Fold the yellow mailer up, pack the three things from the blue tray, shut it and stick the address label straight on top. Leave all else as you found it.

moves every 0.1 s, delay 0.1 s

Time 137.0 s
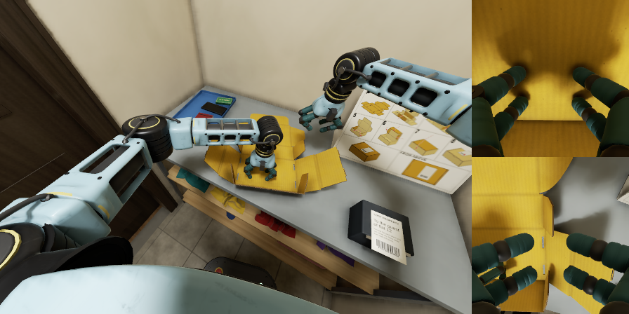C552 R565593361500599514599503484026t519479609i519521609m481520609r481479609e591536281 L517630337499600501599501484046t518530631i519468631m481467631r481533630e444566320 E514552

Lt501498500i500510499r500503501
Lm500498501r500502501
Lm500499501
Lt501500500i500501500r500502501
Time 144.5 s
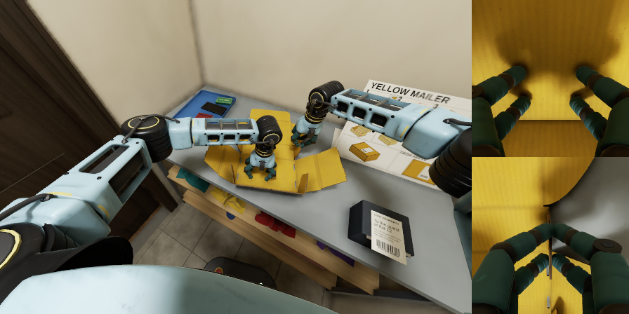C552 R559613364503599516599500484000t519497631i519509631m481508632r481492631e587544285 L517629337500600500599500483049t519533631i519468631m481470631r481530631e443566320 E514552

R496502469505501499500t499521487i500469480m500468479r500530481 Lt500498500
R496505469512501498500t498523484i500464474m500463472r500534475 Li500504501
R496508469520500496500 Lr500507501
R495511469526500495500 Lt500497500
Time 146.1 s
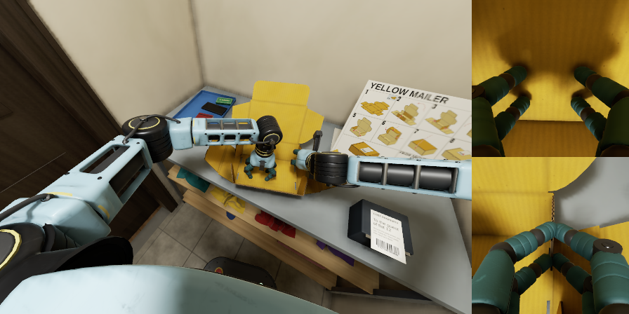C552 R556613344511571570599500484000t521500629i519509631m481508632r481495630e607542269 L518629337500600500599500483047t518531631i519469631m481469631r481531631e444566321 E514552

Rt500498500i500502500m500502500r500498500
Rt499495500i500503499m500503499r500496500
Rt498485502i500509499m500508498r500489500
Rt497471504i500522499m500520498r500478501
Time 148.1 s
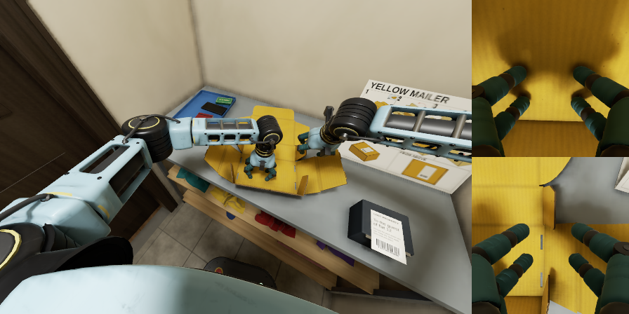C552 R560599345509590542598499482041t519472631i519529631m481528631r481472631e606531266 L517629337500600500599500483045t519530631i519469631m481469631r481531631e443566321 E514552

R512477528476501506500 Lt500501501
R512477528476501506500 Lt500502501r500506501
R509481523480501505500 Li500503500
R506488515487501503500 Li500501501
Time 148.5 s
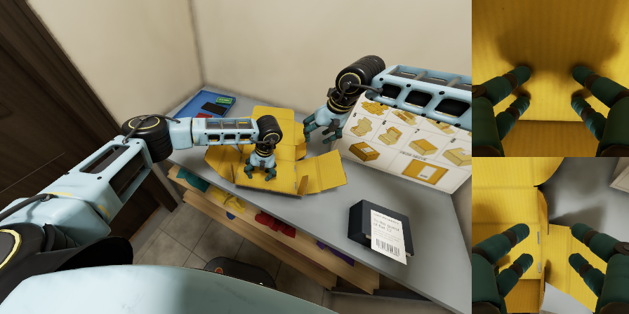C552 R565591354503599514598500480041t519472631i519529631m481528631r481472631e595531277 L517629337500600499599500483040t519529631i519473630m481469631r481531631e443566321 E514552

R502494507 Li500500501
R501498503498500500500 Lt500503501i500499501
Li500498501
Li500497501
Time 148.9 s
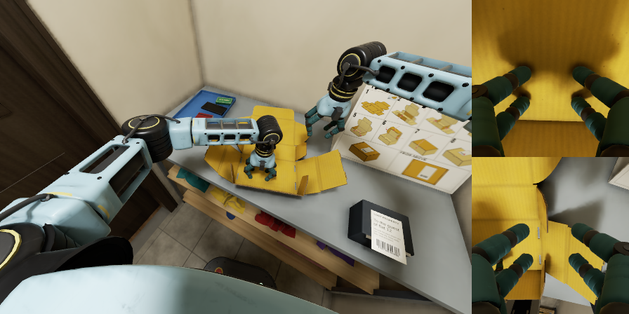C552 R565590355502600508598500480041t519472631i519529631m481528631r481472631e592531279 L517629337500600500599500483040t519530631i519473631m481469631r481532631e443566321 E514552

Lt499503501r500505501
Lt499504501i500496501
R500507504t500505500i500495500m500495500r500505500 Li500495501
R500517510 Li500494501
R500527516t500505500i500495500m500495500r500505500 Lt500505501i500493501
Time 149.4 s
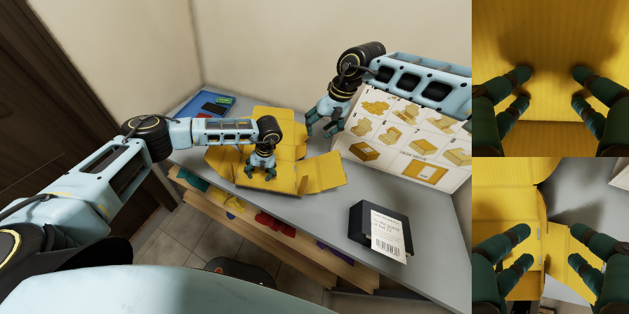C552 R565591356502600509598500480034t519475631i519525631m481525631r481476631e591532280 L517629337500600500599500484041t518530631i519473631m481469631r481532631e443566321 E514552

R500533520t500505500i500495500m500495500r500505500 Li500493501
R500535521t500504500i500495500m500495500r500505500 Li500492501
R500536520t500505500i500495500m500495500r500505500 Lt500506501i500492501
R499536518t500504500i500495500m500495500r500505500 Li500492501r500504501
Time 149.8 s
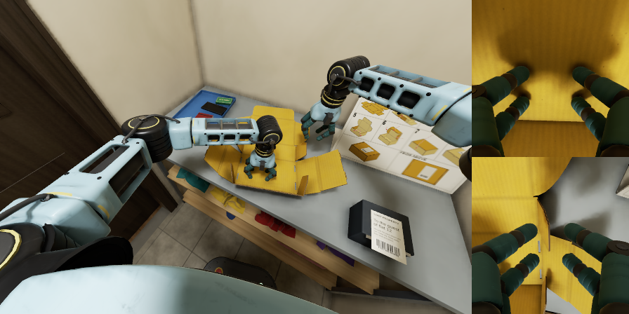C552 R565600361502600508598500480024t519480631i519521631m481520631r481480631e588537284 L517629337500600500599500484042t518530631i519471631m481469631r481532631e443566321 E514552

R500535514t500504500i500495500m500495500r500505500
R500533510t500505500i500495500m500495500r500505500 Li500493501
R501531507i500495500m500495500r500505500 Lt500507501i500493501
R500526504t500505500i500495500m500495500r500505500 Lt500507500
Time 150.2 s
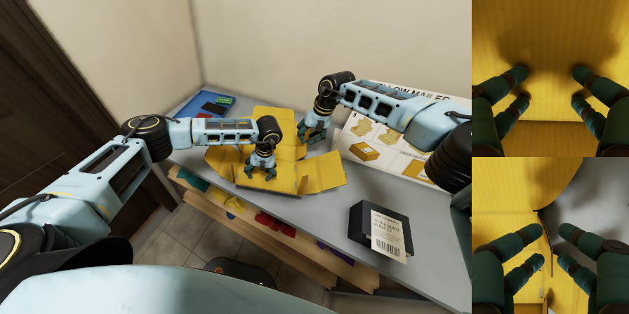C552 R566610365502600508598500480013t519486631i519515631m481515631r481486631e583543288 L518629337500600500599500484044t518530631i519469631m481469631r481532631e443566321 E514552

R499517502t500505500i500495500m500495500r500505500 Li500493501
R497509502t500505500i500495500m500495500r500505500
R495503502t500505500i500495500m500495500r500505500
R493501502t500505500i500495500m500499500r500501500 Lt500501501m500497502
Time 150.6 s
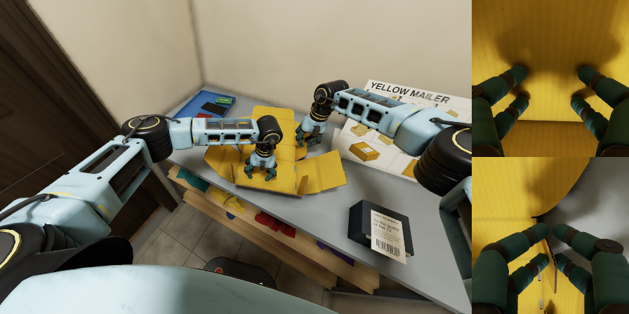C552 R565615366502600508598500480000t519493631i519508631m481510632r481492631e581547289 L517629337500600500599500484051t518535631i519469631m481468631r481531631e443566321 E514552

R491501502t500502499i500496498m500495498r500505498 Lt500500501
R491501502t500509495i500484491m500483491r500517491 Lt500499501
R491500501t500503498i500492496m500490496r500509496 Lt500498500
R492498498t500500499i500498498m500496498r500503498e499495500 Lt500497500i500496501m500497501
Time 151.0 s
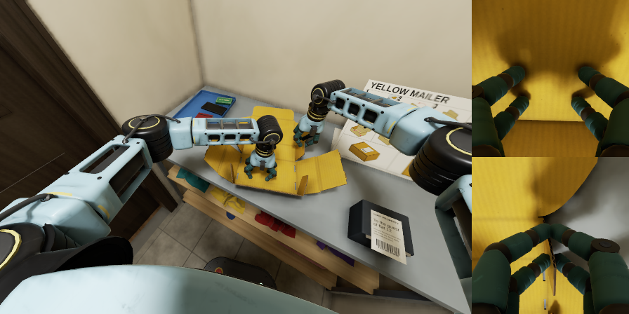C552 R562615367502600509598500480000t519494630i519506630m481508631r481494631e580547289 L518629337500600500599500484053t518535632i519466631m481468632r481532631e444566321 E514552

R493496493m500496498e505490497 Lt500496500i500497501m500498501
R494495487i500498499
R495494480 Lt500495500i500498501
R495494476i500497499 Li500499501
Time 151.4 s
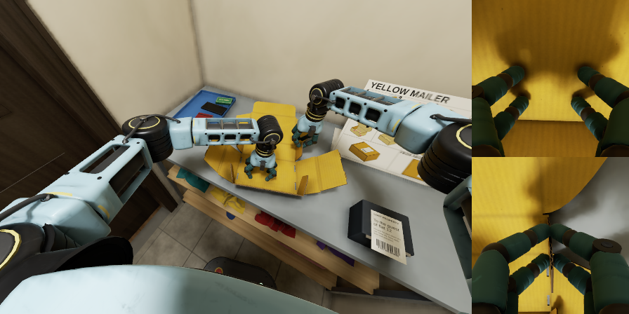C552 R560614363502600509598500480000t519493630i519507630m481508631r481493630e583543288 L518629337500600500599500484052t518535631i519466632m481468632r481531631e444566321 E514552

R495496473 Lt500494499r500503500
R494498472503500499500 Lt500494499i500500501
R494499471512500497500 Lt500495499m500499500
R494501471521500496500 Li500501500
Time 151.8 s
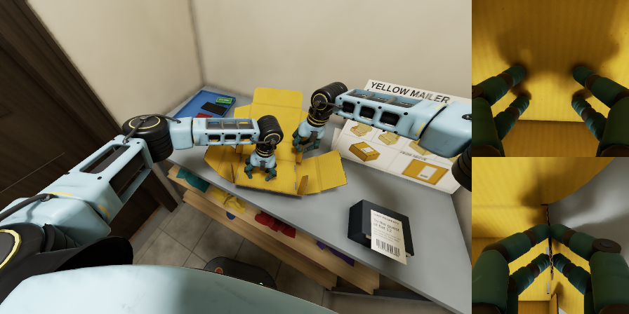C552 R559613356503599511598499480000t519493630i519507630m481509631r481493630e588540284 L517629337499600500599501484046t518529631i519467632m481468632r481532631e444566321 E514552

R494503471528500495500t500505498i500492496m500489495r500510495 Lt500499500
R493506471530500495500t500514493i500480488m500476486r500524486 Li500501500m500499501
R492508471531499495500t500522487i500470478m500465475r500534475 Lt500500501m500499501r500501501
R492510473530499495500t499521487i500470478e521510481 Lt500501501
